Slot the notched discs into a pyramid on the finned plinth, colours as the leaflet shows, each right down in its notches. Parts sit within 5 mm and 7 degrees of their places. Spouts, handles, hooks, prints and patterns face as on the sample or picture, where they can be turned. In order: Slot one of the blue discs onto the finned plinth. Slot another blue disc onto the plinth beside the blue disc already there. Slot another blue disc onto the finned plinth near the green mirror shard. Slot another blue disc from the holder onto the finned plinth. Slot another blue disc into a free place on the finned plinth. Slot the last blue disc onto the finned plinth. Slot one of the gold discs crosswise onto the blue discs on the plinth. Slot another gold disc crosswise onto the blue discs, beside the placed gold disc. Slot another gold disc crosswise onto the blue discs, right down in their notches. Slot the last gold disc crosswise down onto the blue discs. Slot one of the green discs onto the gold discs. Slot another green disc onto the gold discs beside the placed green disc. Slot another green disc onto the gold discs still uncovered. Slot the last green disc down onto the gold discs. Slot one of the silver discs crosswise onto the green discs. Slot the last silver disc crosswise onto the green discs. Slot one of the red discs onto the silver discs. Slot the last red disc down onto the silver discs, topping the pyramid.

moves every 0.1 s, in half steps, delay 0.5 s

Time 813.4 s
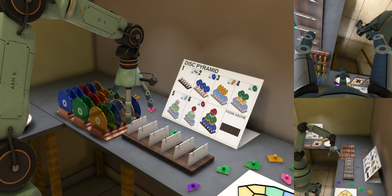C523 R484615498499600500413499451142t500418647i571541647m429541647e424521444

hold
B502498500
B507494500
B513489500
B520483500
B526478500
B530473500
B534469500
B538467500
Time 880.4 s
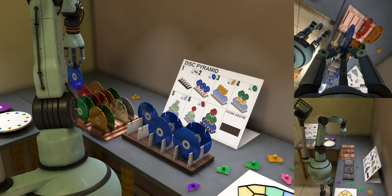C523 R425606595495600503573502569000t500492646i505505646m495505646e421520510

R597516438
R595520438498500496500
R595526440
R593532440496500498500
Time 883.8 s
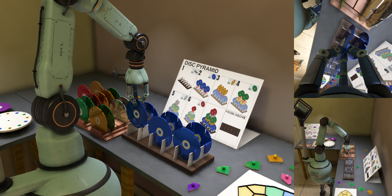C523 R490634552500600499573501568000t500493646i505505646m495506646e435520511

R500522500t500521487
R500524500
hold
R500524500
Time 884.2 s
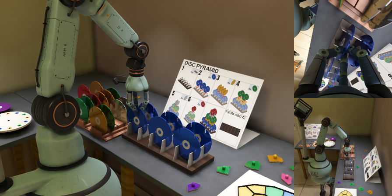C523 R490640552500600498573501568000t500494646i505506646m495506646e438521513

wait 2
R500516498t500516490i481487485m519486485
R500508498t500506497i493495496m507495496
R500504500t500499500i501500500m499500500
R500498500t500497500i502501500m497501500
R500490500t500495500i504502500m496502500
R500480500t500491500i507502500m493502500
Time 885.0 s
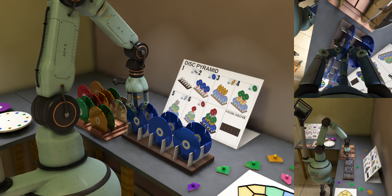C523 R490641552500600499573501568000t500494646i505506646m495506646e438521514

R498464498t500491500i508502500m493502500
R496452500t500495500i506501500m494501500
R484446503
R466450507
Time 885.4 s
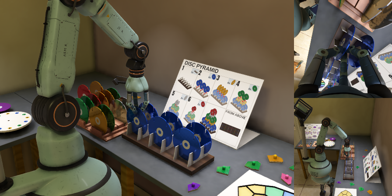C523 R490640552499600498573502568005t500490646i508508647m492508646e437521513

R439460515
R415472521
R402488524
R396504525
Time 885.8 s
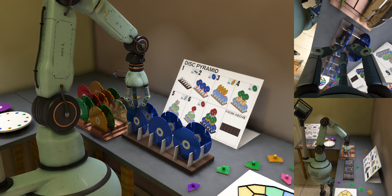C523 R489632552499600498573502568019t500482646i515509646m486509646e432519508

R400518524500498502500
R410526523
R427532518
R447536512
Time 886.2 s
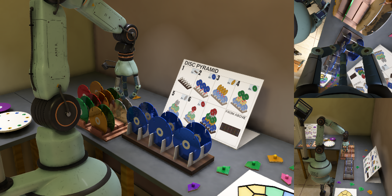C523 R474624555500600498573501568019t500482646i515509646m485509646e422518500

R470534506
R486528503
R496520500
R500512502
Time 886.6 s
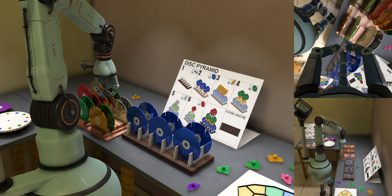C523 R454628560500600498573502569019t500482646i515509646m485509646e420517498

hold
hold
hold
R500510502
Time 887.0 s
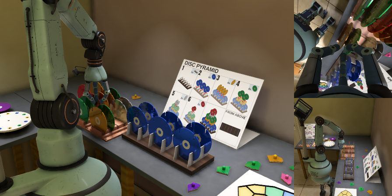C523 R448634562499600498573502568019t500482646i515509646m485509646e421518501

R502520504498500498500t500504500i496497500m503498500
R502532504
R500536502m503498500
R500530500t500504500i496498500m504497500
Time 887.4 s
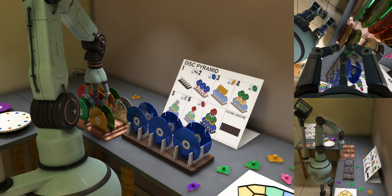C523 R448635562499600498573502568019t500482646i515509646m485509646e421518501

R500520500i496498500
R500510500t500504500i496498500m504498500
R500504500t500504500i495497500m504498500
Rt500499500i497498500m504498500
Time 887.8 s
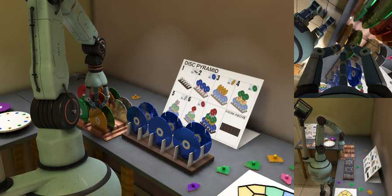C523 R448641562500600497573502568012t500486646i512507647m488508646e423519507

Ri500500499m504497500
Rt500501500i498498499
Rt500510496i488493493m510494493
Rt500518491i478487485m519488485
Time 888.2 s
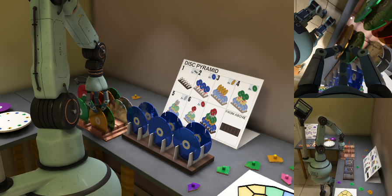C523 R448644562500600497573502568005t500489646i508505647m491506647e424519509

Rt500523486i472484477m526485477
hold
R500492500
R500482500m525485479
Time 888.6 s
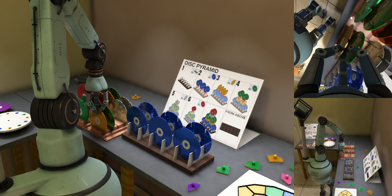C523 R448644562500600497573502568002t500489647i507504647m494504647e424519509

R500468500
R500454500
R504438498
R508428495500496500500
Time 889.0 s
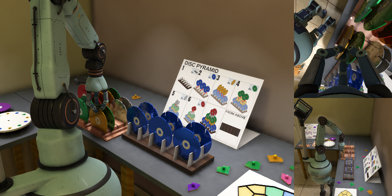C523 R448644562500600497573502568000t500491646i505504646m495503646e424519508

R519428488500484500500
R535430481498474500500
R548440474498468500500
R558448469498464500500
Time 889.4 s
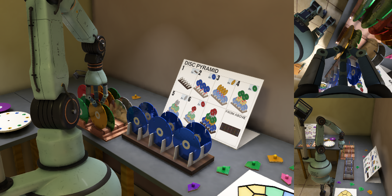C523 R449632562500600497573502569000t500491646i505504646m495503646e421518501

R563456467498462500500
R567462464498462500500
R569468462498464500500
R569474462498464498500
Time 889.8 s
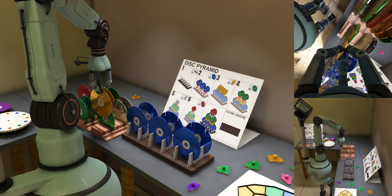C523 R455619558500600497560502580000t500491646i505504646m495503646e418517492

R571476462498464498500
R573478460498462500500
R573482460498462500500
R573484460498464498500
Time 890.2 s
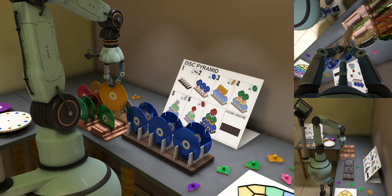C523 R470610551500600497535502594000t500491646i505504646m495503646e415517492

R573486462498464498500
R573488460498462500500
R573490460498464500500
R575492460498464500500
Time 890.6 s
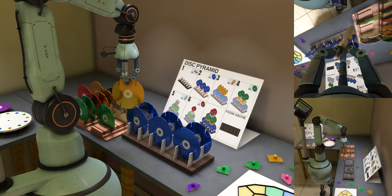C523 R485605542500600498508502600000t500491646i505504646m495503646e417517495

R575494460498464500500
R573496460500462498500
R575498460500462498500
R573500462498464500500
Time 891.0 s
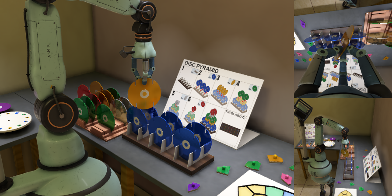C523 R501602534501600498480503598000t500491646i505503646m495503646e424517500

R571504462498464500500
R567508464500466498500
R556514469500476498500
R540518479500486500500
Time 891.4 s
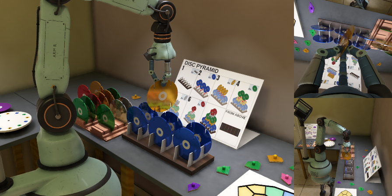C523 R518601525501600498454502589000t500491646i505504646m495503646e436518502

R521522488498492500500
R508522497
R500516500500500498500
R500510500
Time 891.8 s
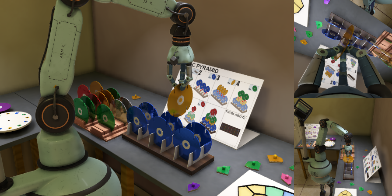C523 R532603517501600498434502575000t500491646i505504646m495503646e448520503

hold
hold
hold
hold
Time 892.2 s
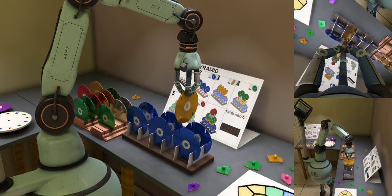C523 R535607516501600498431503573000t500491646i505504646m495503646e451521503

hold
R500508502502500502500
R500516504502498502500
R502524504502498502500
R500532502502498502500
R500534500
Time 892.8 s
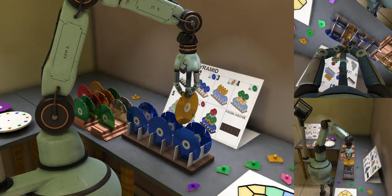C523 R535607516502600498432503573000t500491646i505504646m495503646e451521503

R500534500
R500542500
R502550502
R502534500
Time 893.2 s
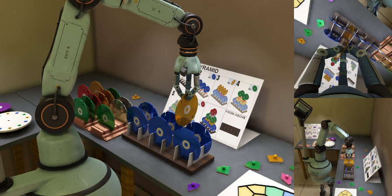C523 R535612516500600500431501572000t500491646i505504646m495503646e454522504

R498518498
hold
hold
hold
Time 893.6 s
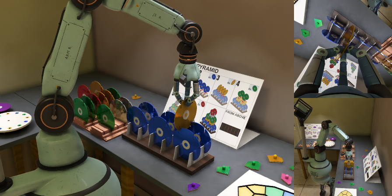C523 R535619516500600500430500572000t500491645i504504646m495504646e456523504

hold
hold
R498502496
R493502493
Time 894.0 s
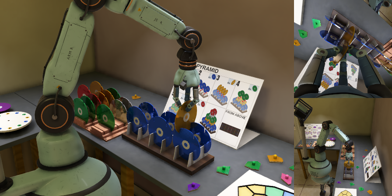C523 R535621516500600500430500572000t500491645i505504646m495504646e457523504

R491500491
R491500491
R493504493
R496508496
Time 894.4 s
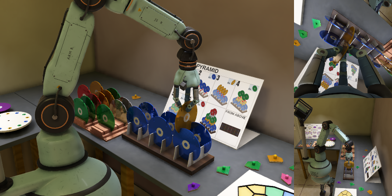C523 R535622516500600500430500572000t500491645i505504646m495504646e456523504

R498512498
R500516500
R500518500
R500520500498500502500
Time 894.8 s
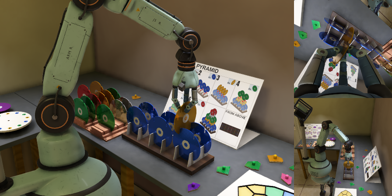C523 R533622515501600500431500572000t500491645i504504646m495504646e455522504

hold
hold
R502524500
R502530500
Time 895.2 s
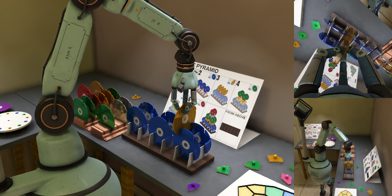C523 R533623514501600500431501572000t500492645i505504646m495504646e455522504

R502532502
R502524502
R502518502
R504520504
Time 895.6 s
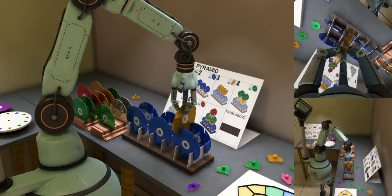C523 R533623514501600500431501572000t500492645i505504646m495504646e455523504

R507520507
R509520507
hold
R504518504
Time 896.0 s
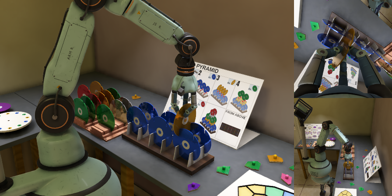C523 R533626514501600499431501572000t500492645i504504646m495504646e457523504

hold
hold
R498516498
R496518494
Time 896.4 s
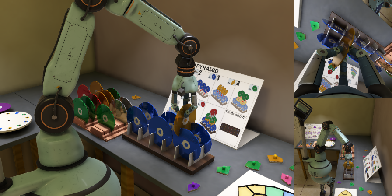C523 R534627515500600499431501572000t500492645i505504646m495504646e458524505

R496520496
R498522498
R500524500
R500524500
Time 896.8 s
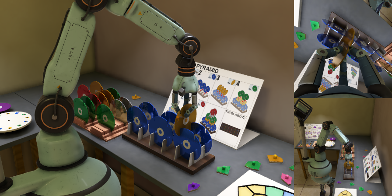C523 R534627515501600499431501572000t500492645i504504646m495504646e458523505

R500524500
R502524500
Ri475484479
R500524500
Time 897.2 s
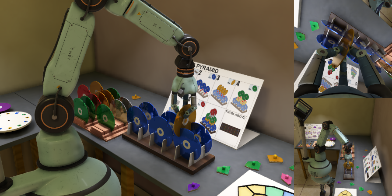C523 R533628514501600499431501572000t500492645i504504646m495504646e458523505

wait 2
R504522502
R506520505
R511520507
R511520509
R508518505
